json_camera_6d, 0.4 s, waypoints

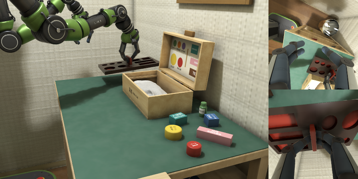R -26 -156 1252, -5 87 49, -94 12 -32, 5, tips 0 -11 144, 12 11 146, -12 11 146. L -277 -263 1329, 1 94 34, 80 -21 56, 45, tips 0 32 145, 12 -31 146, -12 -31 146. Base. Camera 397, 0 -94 -34
{"right": {"position": [-0.026, -0.156, 1.252], "rotation": [0.338, 0.476, -0.812, -0.940, 0.121, -0.320], "gripper": 0.005, "thumb": [0.000, -0.011, 0.144], "index": [0.012, 0.011, 0.146], "middle": [-0.012, 0.011, 0.146]}, "left": {"position": [-0.277, -0.263, 1.329], "rotation": [-0.602, -0.265, 0.753, 0.799, -0.209, 0.565], "gripper": 0.045, "thumb": [0.000, 0.032, 0.145], "index": [0.012, -0.031, 0.146], "middle": [-0.012, -0.031, 0.146]}, "base": [0.000, 0.000, 0.000]}

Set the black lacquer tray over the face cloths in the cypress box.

{"right": {"position": [-0.035, -0.160, 1.241], "rotation": [0.307, 0.484, -0.820, -0.950, 0.098, -0.297], "gripper": 0.000, "thumb": [0.000, 0.018, 0.127], "index": [0.012, -0.015, 0.132], "middle": [-0.012, -0.015, 0.132]}, "left": {"position": [-0.277, -0.263, 1.329], "rotation": [-0.602, -0.265, 0.753, 0.799, -0.209, 0.565], "gripper": 0.045, "thumb": [0.000, 0.032, 0.145], "index": [0.012, -0.031, 0.146], "middle": [-0.012, -0.031, 0.146]}, "base": [0.000, 0.000, 0.000]}
